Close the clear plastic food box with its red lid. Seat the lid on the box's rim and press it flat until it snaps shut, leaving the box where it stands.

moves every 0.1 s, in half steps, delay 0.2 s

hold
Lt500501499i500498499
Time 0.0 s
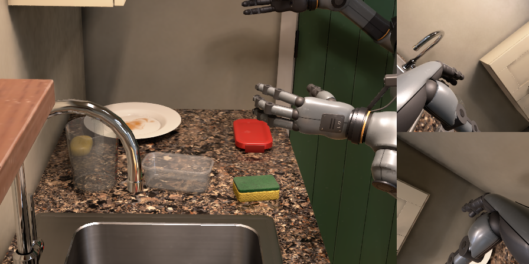C523 R545594708426497433434521572096t517487622i529606624m506607625r482607621e666642744 L542603542453495588588507547096t517513622i529394624m506393625r482393621e642672536

Lt500508497i501491496m500495498r500498499
Lt500516492i502484491m500490494r499492495
Lt500520488i502479485m500481487r498485490
Lt500517488i502483487m500481486r498483488
hold
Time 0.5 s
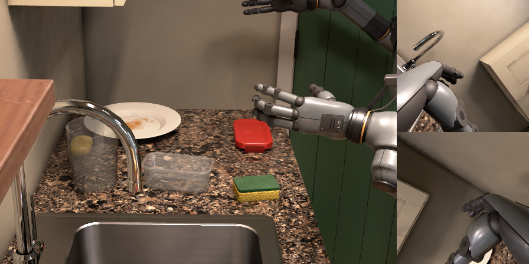C523 R545594708426497433434521572096t517487622i529606624m506607625r482607621e666642744 L542603542453495588588507547096t517520619i530388621m506389622r482390620e642672536

Lt500504495i501495494m500493494r499492494
Lr499494495
Li500501500m500501500r500498498
L500506518496502500500t500499501i500502502m500501501
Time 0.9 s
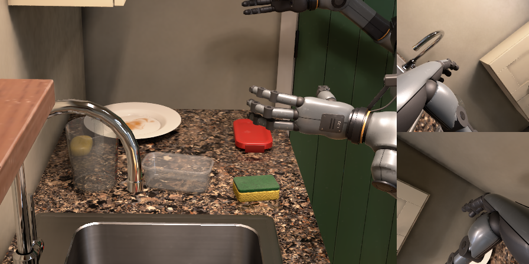C523 R545594708426497433434521572096t517487622i529606624m506607625r482607621e666642744 L542603542453495588588507547096t517536608i532371608m506370609r480374608e642672536

R500500500 L500514546488504499500t500496503i500504503m500502501r500503503
L501524573482506500500t500499500i500501501m500501501
L499530589478506499500t500492506i500504503m500503502r500505504
L500534597476506499500t500498501i500502501m500502502r500503502
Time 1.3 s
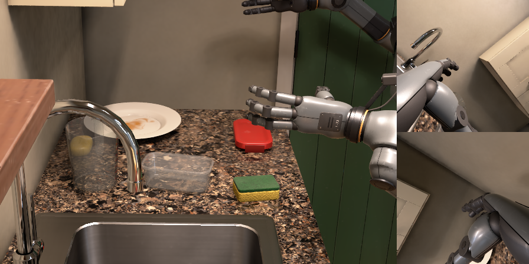C523 R545594708426497433434521572096t517487622i529606624m506607625r482607621e666642744 L542605546455499589589508545096t517535607i532373608m506370609r480372606e643672537

L500538599476508499500t500497504i500504504m500504504r500503502
L500538597476510499500t500498503i500503503m500504504r500503502e507502505
L500538597474508499500t500497504i500503503m500505504r500503502e502500502
L500540597474508497500t500496503i500502501m500501500r500503503e496498498
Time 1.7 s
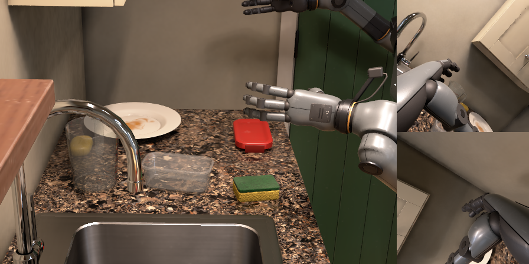C523 R545594708426497433434521572096t517487622i529606624m506607625r482607621e666642744 L543613567459514590591515539096t517531611i531376611m506373611r480376609e647673539

L500542597474508497500t500491505i500506503m500503501r500503503e491498493
L501544595474508499500t500501500i500503502m500503502r500502501e485498492
L501544595474508499500t500496502i500502501m500501501r500503502e477498493
L501546595474508499500t499490504i500506502m500503501e468498496
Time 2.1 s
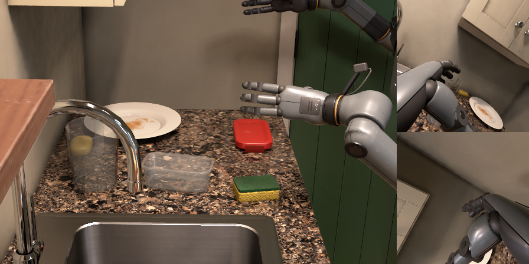C523 R545594708426497433434521572096t517487622i529606624m506607625r482607621e666642744 L543622587465531588593521530096t517526616i531380614m506377614r481379613e646673539

L501546595474510499500t500499500i500502502m500503503e460500501
L501548595474510497500t500498501i500502501m500502501e453502506
L499548593474508497500t500487504i500507503m500505502r500501501e448504514
L499550593472508499500t500503498i500498499m500499500e447506522
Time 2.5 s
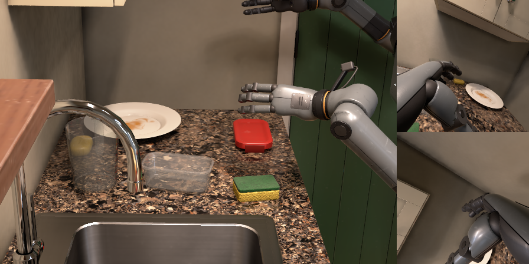C523 R545594708426497433434521572096t517487622i529606624m506607625r482607621e666642744 L544633608470548583595525520096t516518619i530385617m506381616r481382615e640674538

L501552593472508499500t500498501i500500501m500501501e444506528
L501554595474508499500t500510495i500496499m500500501e444504534
L501552593474508499500m500501501e445504540
L501546579476508499500e451502538
